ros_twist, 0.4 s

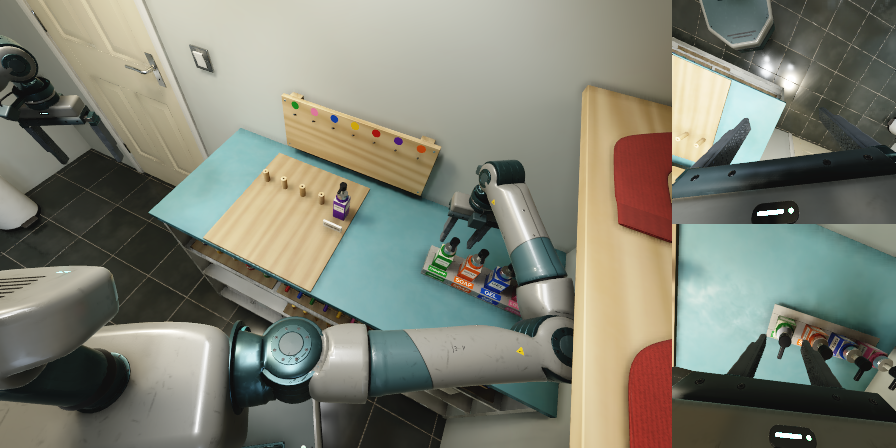R 376 -697 178, 0 0 -100, -39 -92 0, 64. L 640 288 307, 0 0 -100, 0 100 0, 128. Base. Camera -26 -279 894, 56 -9 -82, -11 -99 4

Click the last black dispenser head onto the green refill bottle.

right_twist: {linear: {x: -0.046, y: 0.032, z: 0.126}, angular: {x: 0.00, y: 0.00, z: 0.00}}
right_gripper: {position: 0.064}
left_twist: {linear: {x: 0.000, y: 0.000, z: 0.000}, angular: {x: 0.00, y: 0.00, z: 0.00}}
left_gripper: {position: 0.128}
cmd_vel: {linear: {x: 0.000, y: 0.000}, angular: {z: 0.000}}
